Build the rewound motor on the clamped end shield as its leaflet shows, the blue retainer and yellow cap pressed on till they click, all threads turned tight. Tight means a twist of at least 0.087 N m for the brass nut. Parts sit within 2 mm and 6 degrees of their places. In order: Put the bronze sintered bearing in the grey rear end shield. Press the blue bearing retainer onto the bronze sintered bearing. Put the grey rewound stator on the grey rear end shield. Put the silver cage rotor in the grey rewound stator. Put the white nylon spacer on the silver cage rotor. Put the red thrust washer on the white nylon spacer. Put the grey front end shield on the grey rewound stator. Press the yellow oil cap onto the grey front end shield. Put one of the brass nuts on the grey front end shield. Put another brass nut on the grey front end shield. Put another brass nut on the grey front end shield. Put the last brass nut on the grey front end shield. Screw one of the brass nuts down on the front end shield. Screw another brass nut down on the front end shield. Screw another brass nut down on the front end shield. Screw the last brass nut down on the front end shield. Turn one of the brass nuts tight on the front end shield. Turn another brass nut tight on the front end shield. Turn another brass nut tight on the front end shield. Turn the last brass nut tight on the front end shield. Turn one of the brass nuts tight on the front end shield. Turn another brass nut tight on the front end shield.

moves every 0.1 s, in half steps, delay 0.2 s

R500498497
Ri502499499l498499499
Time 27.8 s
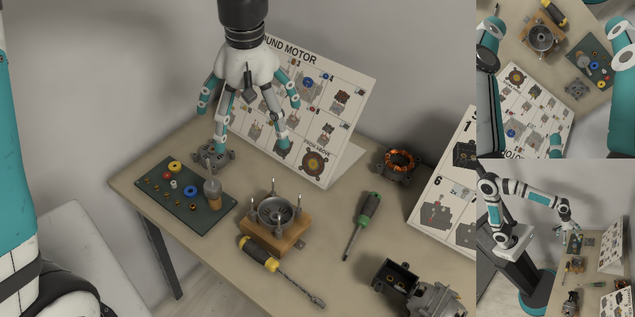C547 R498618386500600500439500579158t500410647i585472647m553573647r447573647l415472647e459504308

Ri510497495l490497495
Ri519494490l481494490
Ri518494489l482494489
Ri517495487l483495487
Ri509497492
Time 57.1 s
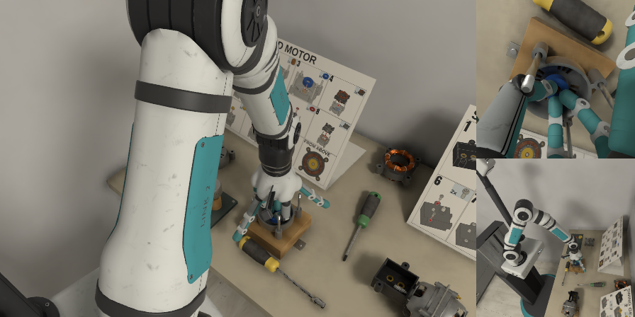C547 R511688384500600500464500593007t500489645i608465634m508510645r493510645l392465634e490540331

Rt500495502m501503502l496499497
Rm501504502r498503502
Rt500494503
Ri504499497m502505503r498504503l497499497
Rt500493504r498505503
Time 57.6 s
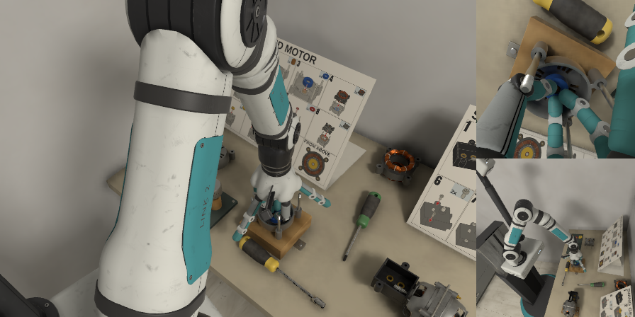C547 R511688384500600500464500593007t500489645i608465634m507509645r493509645l390464632e490540331

Ri504499496m502506503
R499514496t500492504i503499497m502506503r497506503
hold
R499516496t500492504m502507503
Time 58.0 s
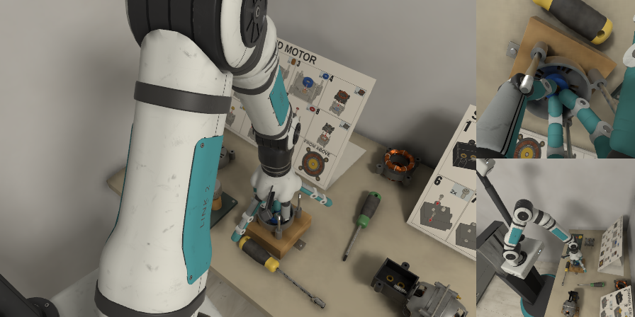C547 R511688384500600500464500593008t500488645i611464631m508509646r493509646l387464629e490541331

Rt500491504r497507504
Rm503508504r496507504
hold
Rt500490505r496508504
R499510496t500487505m504511504r494510504
R499502496m505511504r494511504
R501496494t500487505m505511504r494511504
R501492494t500493502
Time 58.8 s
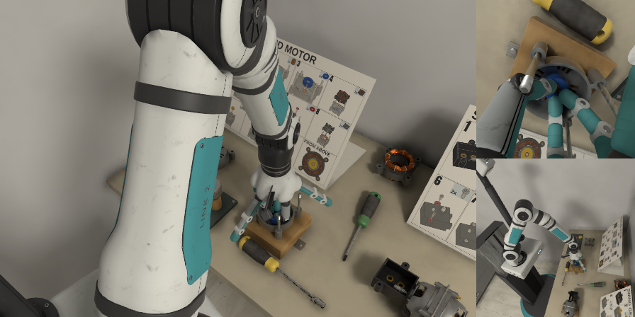C547 R511688384500600500464500593010t500487646i613464629m508510646r492510646l387464629e490541332

R500476497t500505498m499497499r497505502
R500452497t500508497m498494498r502496499
R510436500500504500500t500503497m500497497r501497497
R527428504500508500500t500496498m503502498r499500497
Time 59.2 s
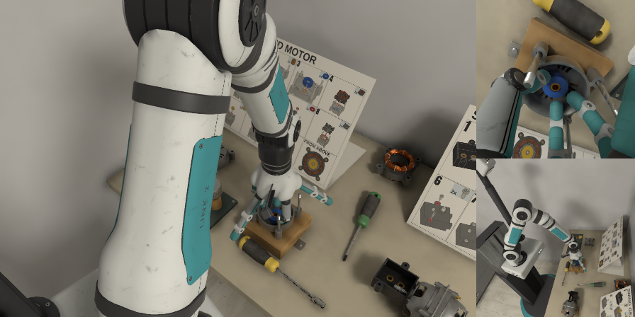C547 R511686384500600500464500593031t500477649i613464629m512520649r487520649l387464629e489539329

R551430512500516500500t500491499m505506499r496505498
R578440519500524500500t500490500m506508500r494508500
R594456524500530500500t500489500m507509500r493509500
R603468525500534500500t500489500m507510500r493509500
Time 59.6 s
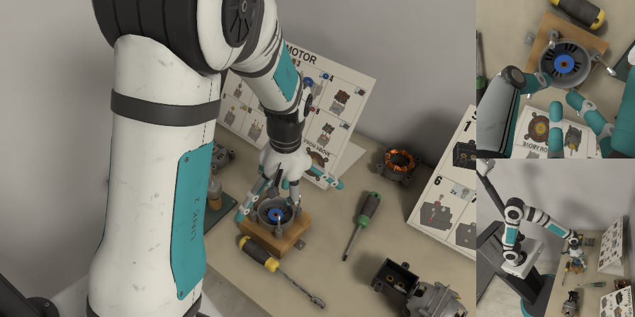C547 R517671385500600500470500595030t500477646i613464629m513518646r487519646l387464629e488534321

R607478527500534500500t500489500m507510500r493509500
R608484528499534498500t500489500m507510500r493509500
R607492527500534497500t500489500m507510500r493510500
R604500523502534499500t500489500m507509500r493510500
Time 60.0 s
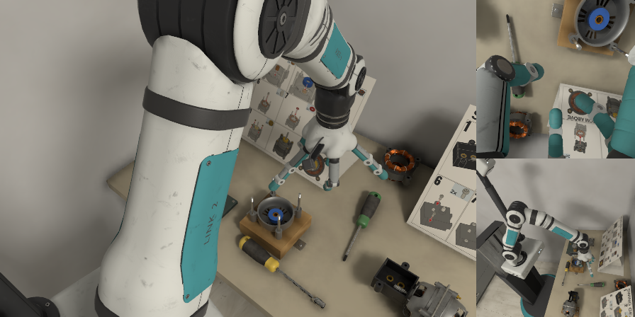C547 R539663391499600500494500600057t500463646i613464629m521529646r479529646l387464629e497538323

R589508520502530499500t500489500m507509500r493510500
R567514515500522497500t500492500m505507500
R538512508500512497500r497504500
R514504501502504499500
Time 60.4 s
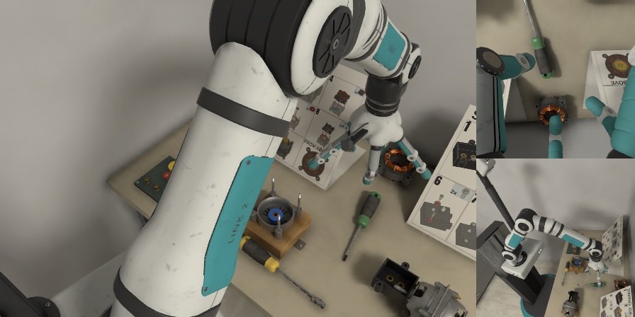C547 R562663397499600500520500598085t500449646i613464629m530540646r471541646l387464629e508546329

hold
hold
hold
hold
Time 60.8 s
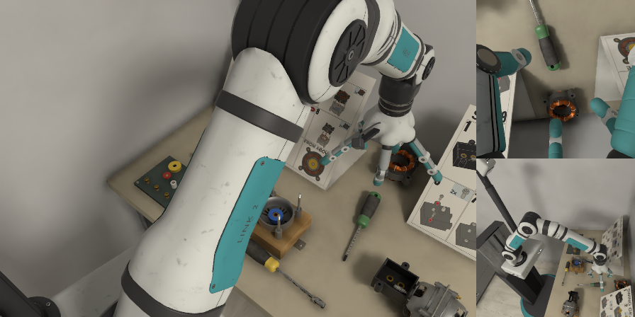C547 R567665398500600500525500597095t500444646i613464629m532545646r468545646l387464629e511549331

Rm501501500r499501500
Rt500495501i496501503m503505501r496505501l504501503
Rt500485503i488504510m510513503r490513503l512504510
Rt500474501i479506514m516522501r484521501l521507514
Rt500476500i478507514m516522499r484522499l522507514
Rt500482498i484505509l516505509
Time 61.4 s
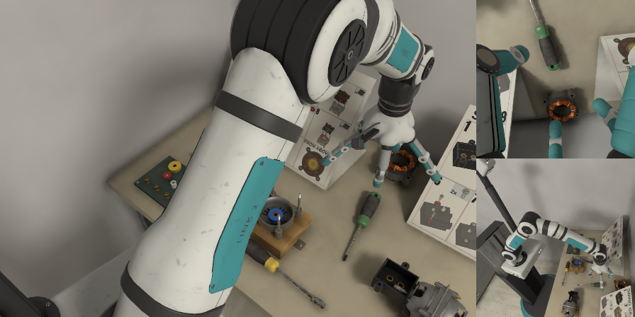C547 R567665398500600500525500597109t500438648i608465633m536550648r463550648l392465633e511549331

Rt500491498m505507498
Ri496501501
hold
R502498499500498500500t500504500i498501500m499499500r501499500l503501500
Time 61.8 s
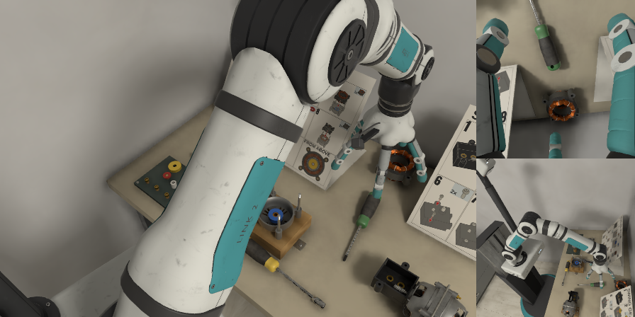C547 R567665398500600500525500597158t500411647i587472646m552572647r448572647l413472646e511549331

R510500510500484500500t500508500i495502500m497496500r503496500l506502500
R519502520500470500500t500510500i493502500m495493500r505494500l508502500
R525502524500464500500t500510500i491503500m494492500r506493500l509503500
R526502525500464500500t500508499i491503499m494492499r506492499l509503499
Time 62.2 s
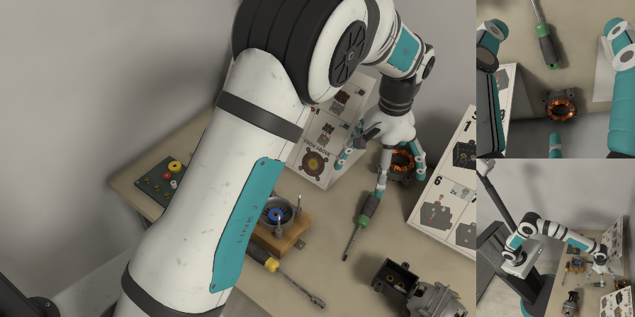C547 R568665399500600500520500598157t500415647i583473647m551571647r449570647l417473647e512550332

R525502524500464500500t500506499i490503499m494492499r506492499l510503499
R525504524500466500500t500504500i490503500m494492500r505492500l510503500
R523506522502470499500t500505500i490503500m494492500r505492500l510503500
R523508522502472499500t500506500i490503500m494491500r506491500l510503500
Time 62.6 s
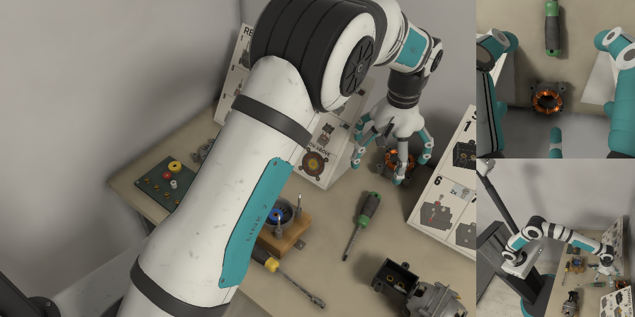C547 R574666405500600500492500600132t500426646i571477646m543560646r457560647l430477647e515556336

R522510521500476500500t500507500i489504500m493491500r507491500l510504500
R519512520500480500500t500508500i489504500m493491500r507491500l511504500
R518514519502484499500t500508500i489504500m493491500r507491500l511504500
R520514518502484499500t500508500i495501500m497496500r503496500l505501500
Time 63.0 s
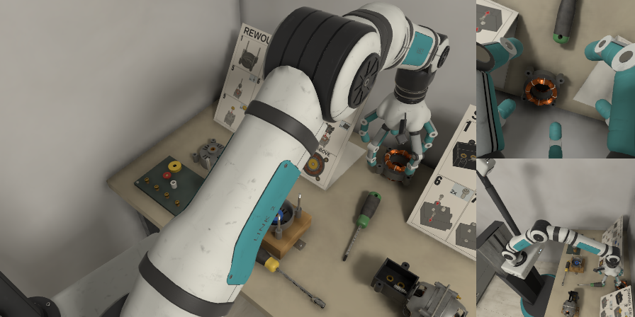C547 R579668411500600499471500596110t500433646i558481646m536549646r464550647l442481647e519564340

R520514518502486499500t500508500i496501500m498496500r503496500l504501500
R520514518500486500500t500505500m499498500
R517516517500488500500t500505500
R515518516502490499500t500501500
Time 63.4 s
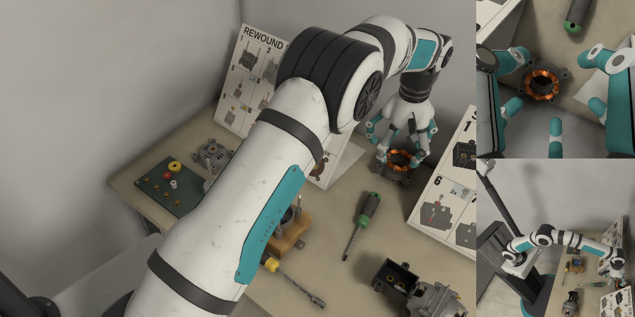C547 R584672415500600500459500591091t500444646i549484646m530542647r469543647l451484647e522571343

R513518513503492500500t500504500i494502499m496495499r504495499l506502499
R513518510501494502500t500501500i499500500m499500500r500499500l501500500
R512518508500496500500t500502500i498501500m499499500r501499500l502501500
R510518510i502499500m502502500r498502500l498499500
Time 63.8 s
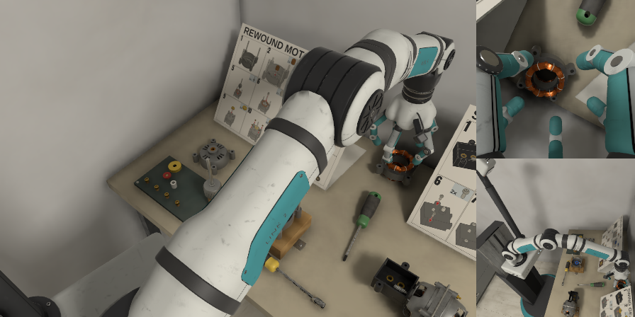C547 R587676419500600500451500587084t500448646i547485646m529540646r471540647l453485647e525579346

R509518508m501501500
R509518508502498499500
R505510503l499500500
R502502499
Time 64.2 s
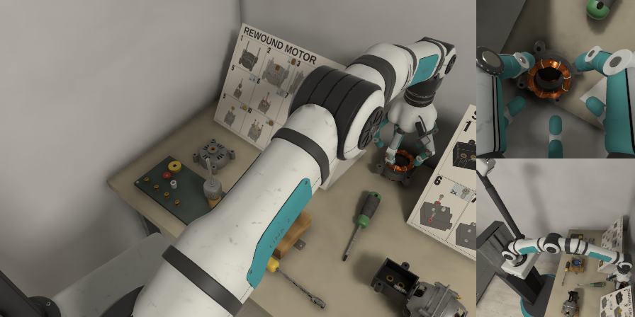C547 R590681422500600500450500587083t500449646i546485646m529540646r471540647l454485646e526587348

hold
hold
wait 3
R498496494
hold
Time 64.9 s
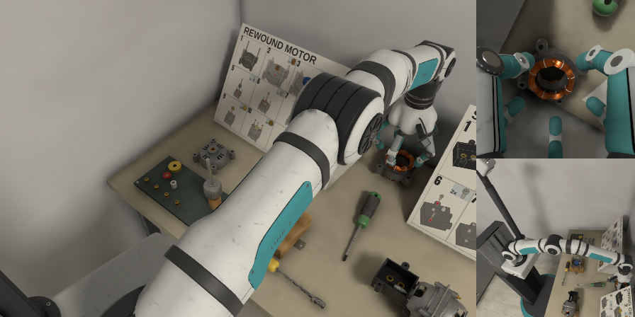C547 R591683423500600500449500586084t500450646i547484646m529540646r470540646l453485646e527590348

hold
R499498498
hold
R503506500
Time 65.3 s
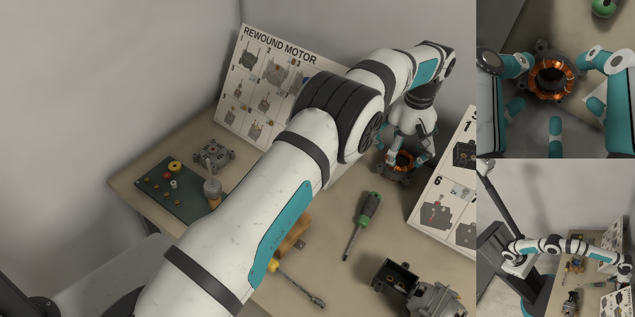C547 R590682422500600500449500586084t500450646i547484646m529540646r470540646l453485646e527589348

R508522504
R509536505
R505538503
R502530499
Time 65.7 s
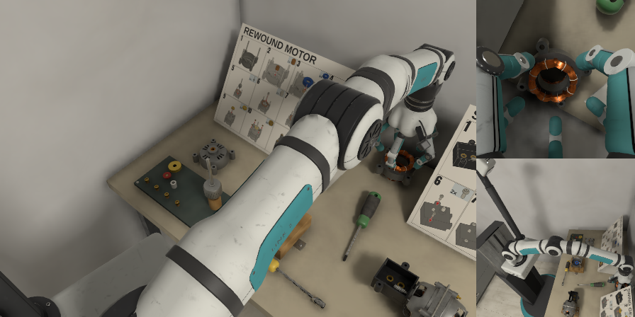C547 R592686424500600500449500586084t500450646i547484646m529540646r470540646l453485646e527593349

R497520497
R497512497
hold
R500498497
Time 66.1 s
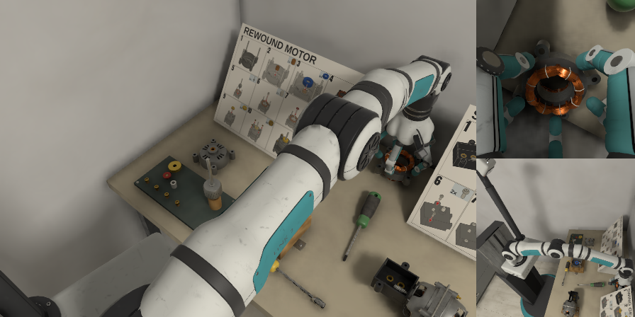C547 R592693424500600500449500586084t500450646i547484646m529540646r470540646l453485646e528599350

Rt500501500i499501500m499499500r501499500l501500500
Rt500505500i496502500m497496500r503496500l504501500
hold
Rt500505500i496501500m497496500r503496500l504502500
Rt500505500i496501500m497496500r503496500l504502500
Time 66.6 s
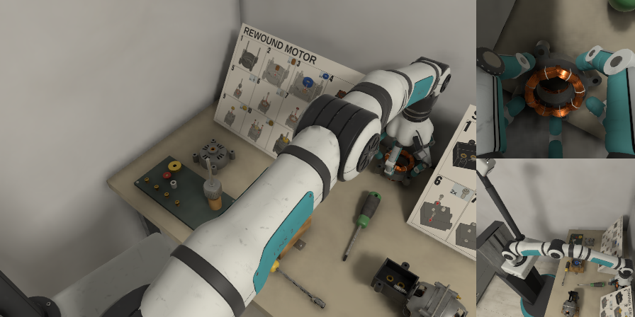C547 R592693424500600500449500586081t500451646i546485646m528539646r471539647l454485646e528600350

Rt500505500i496501500r503496500l504502500
Rt500505500i496501500m498496500r500501500l504501500
Rt500499500i496501500m498496500r500501500l499500500
Rt500499500i496501501m500501500
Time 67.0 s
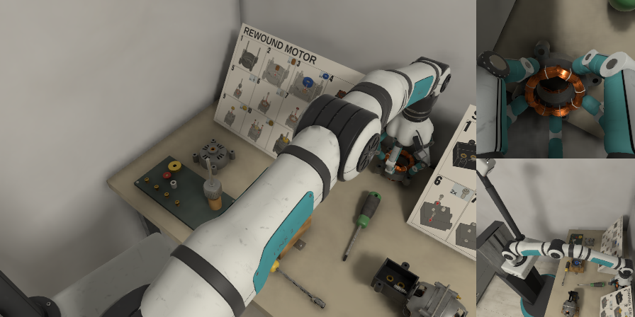C547 R592693424500600500449500586070t500457647i541487646m525534646r474536647l458487647e528600350

Ri499500501m500501500
Rt500511497i489504496m492489496r508489496l514504496
Rt500520493i477508490m485478490r515478491l526508491
Rt500526490i467511483m480472484r520471485l534511485
Rm481473485
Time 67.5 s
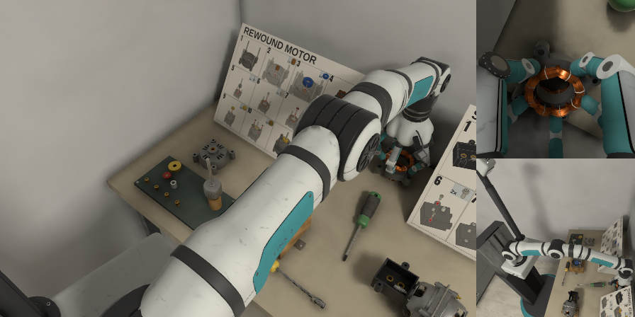C547 R592693424500600500449500586067t500459646i539487647m523533646r475536646l459487646e528600350

Rr519472486
Ri470509485
hold
hold
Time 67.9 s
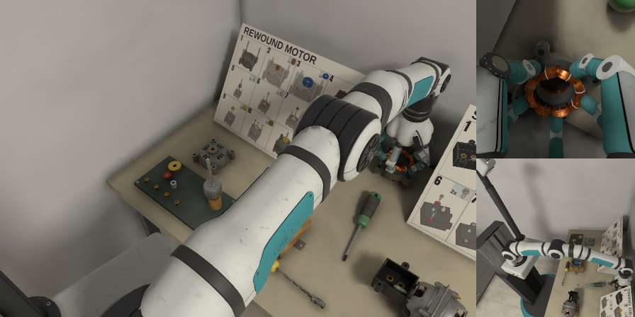C547 R592693424500600500449500586065t500460646i537489646m523532646r476535646l460487646e528600350

R495488494500502500500
R490482490500504500500
R482482484500506500500
R474486477500510500500
R470486476500510500500
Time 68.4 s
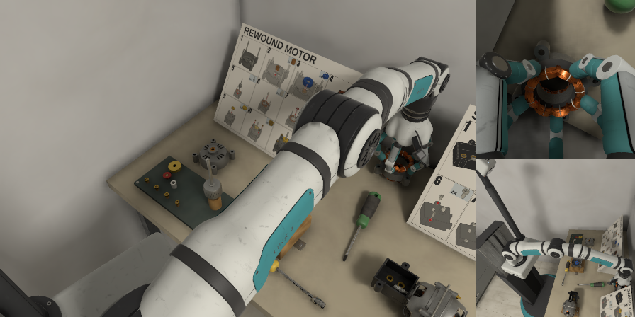C547 R591693423500600500450500587065t500460646i537488646m523532646r476535646l460487646e528597349

R471488477500510500500
R475492479500508500500
R480496482500506500500
R488500489
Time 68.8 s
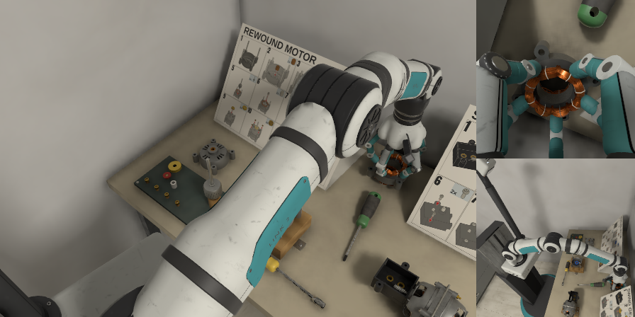C547 R585691419500600500457500590065t500460646i537488646m523532646r476535646l460487646e525585348

R495504494501502502500
hold
R500496497500500500500
R500494497
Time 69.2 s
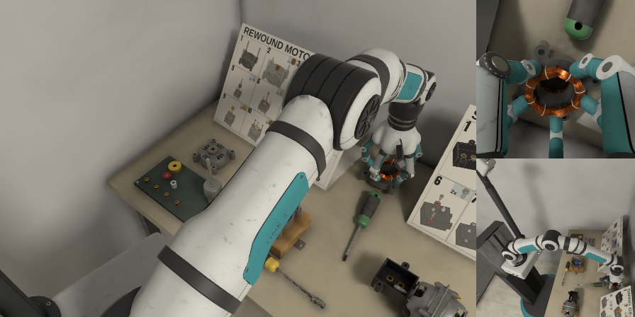C547 R582693417500600500460500592065t500460646i537488646m523532646r476535646l460487646e524582347

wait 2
R499496498
R499502498t500518494i476506491m485479490r514478491l525509491
Rt500506498i492502498m494493498r505492498l509503498
Rt500499500i500501500m500500501r500501500l500500501
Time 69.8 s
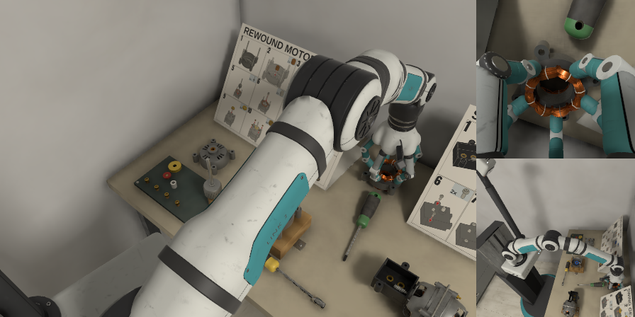C547 R582693417500600500460500592065t500460646i537488646m523532646r476535646l460487646e525582347

Ri501500500m500501500l499500500
R499502496m500501500r500501500
Rt500500499
Rt500498500i502499500m501502500r498502500l498499500
Rt500493500i508497500m505507500r495505500l493498500
Ri510496500m506508500l492498500
Ri507498500m504505500r497503500l492498500
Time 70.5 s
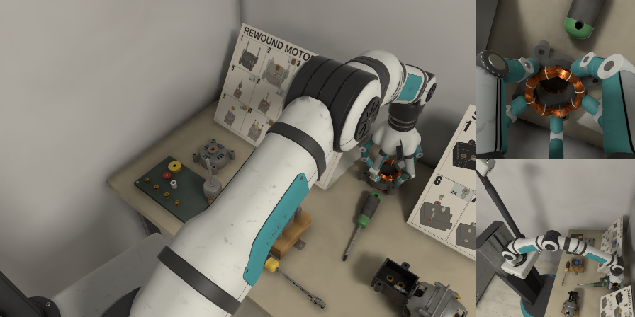C547 R582693417500600500460500592071t500457646i539488646m524534646r475537646l458486646e525583347

R500496497t500499500i502499500m501501500l493497500
R500480497t500497500i503499500m502502500r497504500l491497500
R499458496t500496500l495498500
R494444489m502502500r499501500l500500501
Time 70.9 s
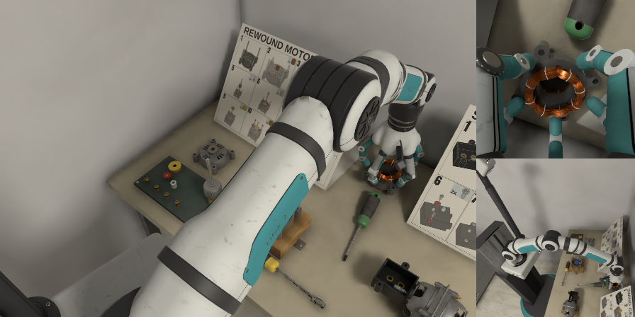C547 R582693417500600500460500592084t500451646i548485646m529540646r471541646l451484646e525583347

R488442482500502500500
R476444468500504500500l503501500
R469450456500504500500m500501500
R470458457500504500500
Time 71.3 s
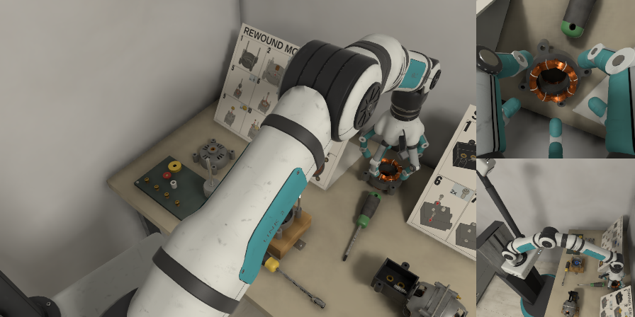C547 R581683415500600500460500592090t500447646i550484646m531542646r469543646l448483647e522574345

R478468466
R488482482
hold
hold
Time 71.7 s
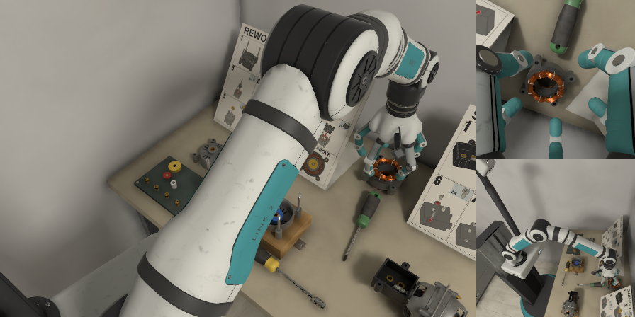C547 R575674407501600500463500593090t500447646i550484646m531543646r469543646l449484646e517561338

hold
Ri501500500
Rt500495502i510497502m503504502r497504502l491497502
Rt500483503i529490500m510514503r490514503l473491501
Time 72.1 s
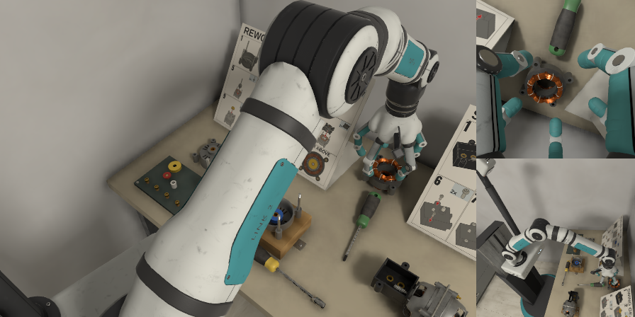C547 R574673407500600500463500593090t500447646i550484646m531543646r469543646l449484646e517560338

Rt500473502i545485493m515520502r486520502l455485493
Rt500474499i545485486m518524498r482524498l458486488
Rt500481497m513517497r487517497l470490486
Rt500489498i514495491l484495490
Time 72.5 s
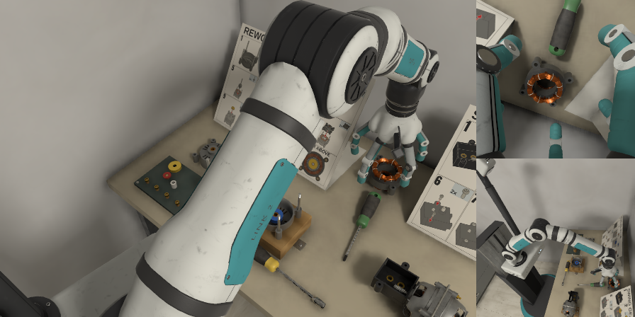C547 R574673407500600500463500593132t500424649i586472645m543559650r457559649l414472645e517560338

Rt500495499i510497492l490497493
Rl493498494
R500498497500502500500t500505500m499499500r501499500
R502500499t500509500m497496500r503496500
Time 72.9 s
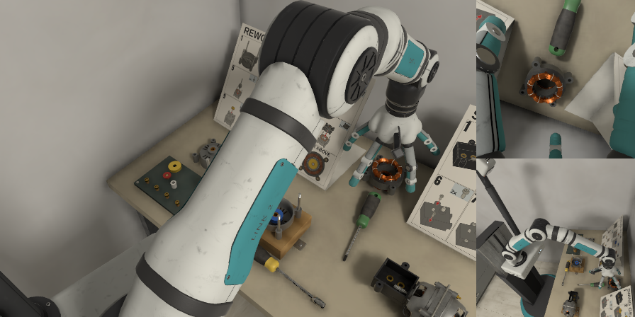C547 R574673407500600500463500593158t500410647i610464632m553572647r447572647l390464632e517560338

R504502502t500511500m495494500r505493500l497499497
R504504502t500510500m494492500r506492500
R503504503t500508500m494492500r506492500
R503504503t500506500m494492500r506492500
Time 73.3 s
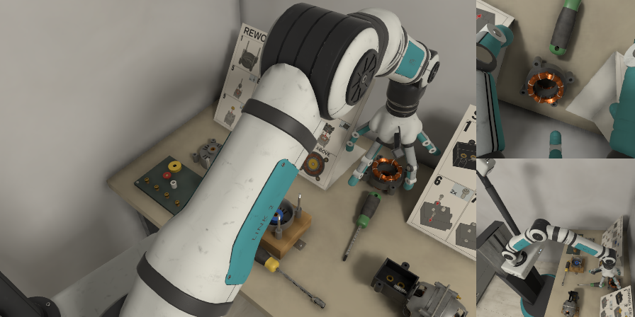C547 R575674407500600500464500593147t500420647i613463629m549567647r452566647l391465633e518561339

R503504503t500504500m494492500r506491500
R504504502t500504500m494492500r507491500
R504504502t500506500m494491500r507491500
R505504503t500507500m494491500r507491500
